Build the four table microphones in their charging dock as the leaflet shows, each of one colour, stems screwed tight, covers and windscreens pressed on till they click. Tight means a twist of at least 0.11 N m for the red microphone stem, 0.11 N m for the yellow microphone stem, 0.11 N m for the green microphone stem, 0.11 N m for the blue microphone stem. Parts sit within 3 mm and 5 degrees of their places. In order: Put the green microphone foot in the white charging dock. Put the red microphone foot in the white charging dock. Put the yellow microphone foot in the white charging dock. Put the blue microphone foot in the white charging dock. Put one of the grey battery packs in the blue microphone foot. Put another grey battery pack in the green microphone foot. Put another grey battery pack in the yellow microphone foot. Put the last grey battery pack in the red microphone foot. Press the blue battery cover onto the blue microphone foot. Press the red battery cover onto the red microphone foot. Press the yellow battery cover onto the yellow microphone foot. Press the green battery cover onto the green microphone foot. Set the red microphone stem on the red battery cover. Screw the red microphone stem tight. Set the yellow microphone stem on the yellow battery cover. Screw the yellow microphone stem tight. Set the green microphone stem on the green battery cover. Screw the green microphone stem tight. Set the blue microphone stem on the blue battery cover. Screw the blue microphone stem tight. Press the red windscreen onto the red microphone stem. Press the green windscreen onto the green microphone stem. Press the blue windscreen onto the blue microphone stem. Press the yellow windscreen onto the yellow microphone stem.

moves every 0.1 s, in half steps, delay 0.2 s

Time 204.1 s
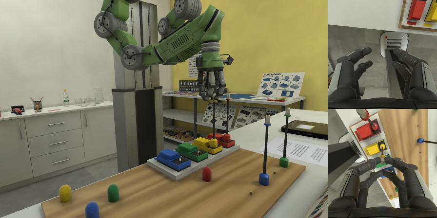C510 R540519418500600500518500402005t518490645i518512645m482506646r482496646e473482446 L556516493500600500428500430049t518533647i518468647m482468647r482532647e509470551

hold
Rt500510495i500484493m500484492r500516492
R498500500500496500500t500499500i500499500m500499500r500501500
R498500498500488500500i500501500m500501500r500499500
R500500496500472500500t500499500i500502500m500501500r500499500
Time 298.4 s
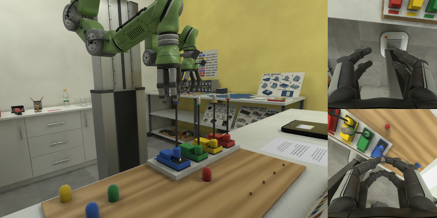C510 R504516393501600499474499403005t519491646i518512645m482505646r482495645e443467438 L531516484500600500428500431049t518533647i518468647m482468647r482532647e484472542

R498506502i499469483
Ri499469483
Ri499469483
Ri499469483
R502504500i499469483
R504502498i499469483
R504502498i499469483
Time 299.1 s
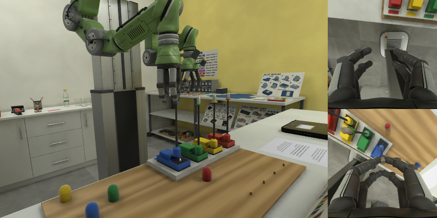C510 R504516393500600499474499403005t519491646i518512645m482505646r482495645e443467438 L531516484500600500428500431049t518533647i518468647m482468647r482532647e484472542

R502500498i499470483
Ri499469482
Rt500521489i499469482
R500500500i499469483
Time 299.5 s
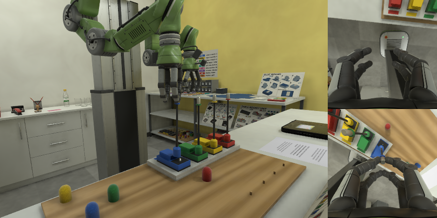C510 R505516393500600500474500403005t519491646i518512646m482505646r482495645e444467438 L531516483500600500428500431049t518533647i518468647m482468647r482532647e484472542

Ri499470483
Ri499470483
Ri499469482
Ri499469482
Ri499469482
R498498500i499469483
Ri499469483
Ri499469483
Ri499470483
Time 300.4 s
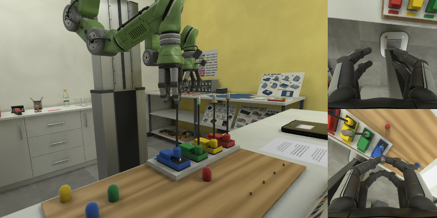C510 R505516393500600500474500403005t519491646i518512646m482505646r482495645e444466438 L531516484500600500428500431049t518533647i518468647m482468647r482532647e484472542

Ri499470483
Ri499470483
Ri499470483
Ri499470483
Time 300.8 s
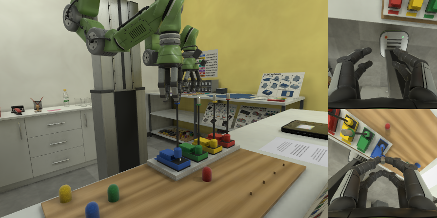C510 R505516393500600500474500403005t519491646i518512646m482505646r482495645e444466438 L531516483500600500428500431049t518533647i518468647m482468647r482532647e484472542

Ri499470483
Ri499470483
R498500504i499470483
R495500508i499470483
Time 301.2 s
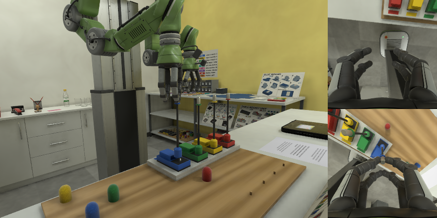C510 R505516393500600500474500403005t519491646i518512646m482505646r482495645e444466438 L531516483500600500428500431049t518533647i518468647m482468647r482532647e484472542

R495500510i499470483
R495498508i499470483
Ri499470483
Ri499470483
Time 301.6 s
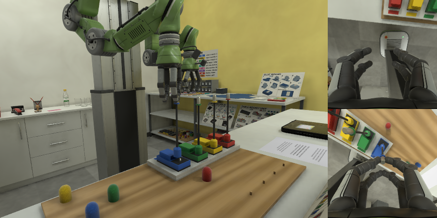C510 R504516394500600499474499403005t519491646i518512646m482505646r482495645e442467438 L531516483500600500428500431049t518533647i518468647m482468647r482532647e484472542

Ri499470483
Ri499470483
R500500500i499470483
Ri499470483
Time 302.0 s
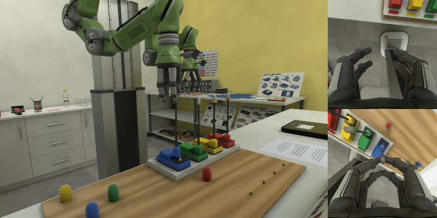C510 R504516394500600500474499403005t519491646i518512646m482505646r482495645e442467438 L531516483500600500428500431049t518533647i518468647m482468647r482532647e484472542

Ri499470483
R500500500i499470483
R500502500i499470483
R500504500i499470483
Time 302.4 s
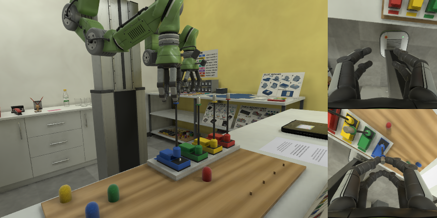C510 R504516394500600500474499403005t519491646i518512646m482505646r482495645e442467438 L531516484500600500428500431049t518533647i518468647m482468647r482532647e484472542

R500506500i499470483
R500508500i499470483
R498510500i499470483
R498514500i499470483
R498516502i499470483
Ri499470483
Ri499470483
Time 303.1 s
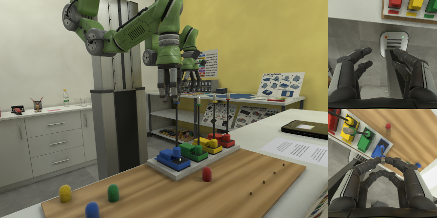C510 R504516394501600499474499403005t519491646i518512645m482505646r482495645e443467438 L531516484500600500428500431049t518533647i518468647m482468647r482532647e484472542

R496514502i499470483
Ri499470483
Ri499470483
R496512502i499470483
R496508502i499470483
R496506502i499470483
R498506502i499470483
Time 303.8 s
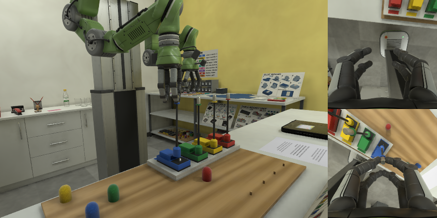C510 R504516394501600499474499403005t519491646i518512645m482505646r482495645e442467438 L531516484500600500428500431049t518533647i518468647m482468647r482532647e484472542

R498506502i499470483
Ri499470484
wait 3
R500504502
hold
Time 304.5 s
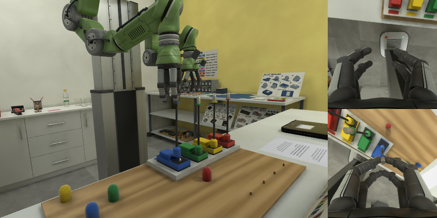C510 R504516394500600499474499403005t519491646i518512645m482505646r482495645e442467438 L531516484500600500428500431049t518533647i518468647m482468647r482532647e484472542

hold
R500502500
hold
hold
hold
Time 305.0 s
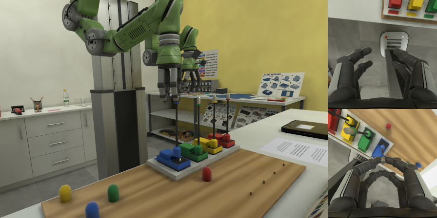C510 R504516394500600499474499403005t519491646i518512645m482505646r482495645e443467438 L531516484500600500428500431049t518533647i518468647m482468647r482532647e484472542

R500502502
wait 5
R500500502
hold
hold
hold
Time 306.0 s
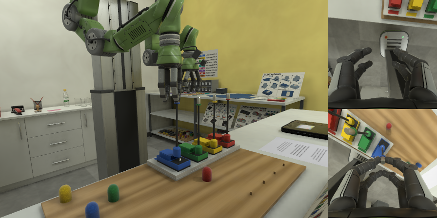C510 R505516395500600499474499403005t519491646i518512645m482505646r482495645e443467438 L531516484500600500428500431049t518533647i518468647m482468647r482532647e484472542

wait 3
R502502502
hold
R500504502
R498506500
R498510500
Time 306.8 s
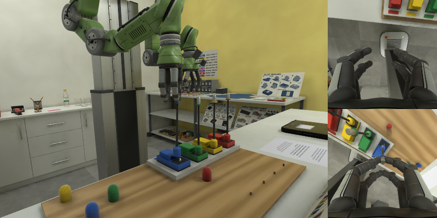C510 R505516395500600499474499403005t519491646i518512645m482505646r482495645e443467438 L531516484500600500428500431049t518533647i518468647m482468647r482532647e484472542

R498512500
R498514500
R498516502
hold
hold
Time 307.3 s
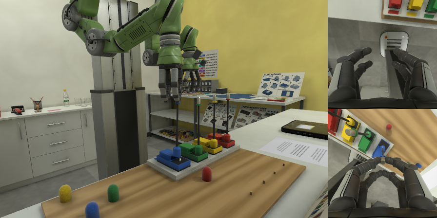C510 R505516394501600499474499403005t519491646i518512645m482505646r482495645e443467438 L531516484500600500428500431049t518533647i518468647m482468647r482532647e484472542

hold
R496508502
R496502502
R498496500
R500492498
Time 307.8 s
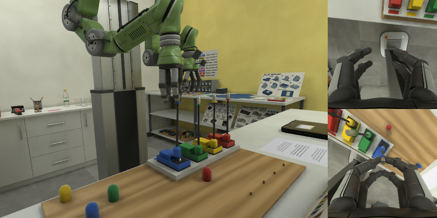C510 R505516395501600499474499403005t519491646i518512645m482505646r482495645e443467438 L531516484500600500428500431049t518533647i518468647m482468647r482532647e484472542

R504492494
R509494491
R511498491
R511500491
